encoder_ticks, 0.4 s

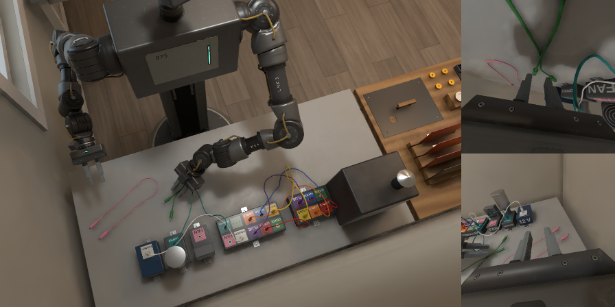R joints -52 15 27 137 -16 -14 31, 301 -400 176, 94 0 -34, 0 -100 0, 26. L joints 57 6 -110 96 -13 -37 -106, 392 -149 45, 25 -66 -71, 93 36 0, 26. Torso joints 844. Base. Camera 778 -96 1489, -31 13 -94, 32 95 2
1454,2213,2354,3609,1866,1884,2398,26,2693,2117,794,3137,1903,1622,848,26,844,0,0,2048

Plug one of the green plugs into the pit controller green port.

1454,2213,2354,3609,1866,1884,2398,26,2700,2133,796,3170,1897,1608,853,26,844,0,0,2048
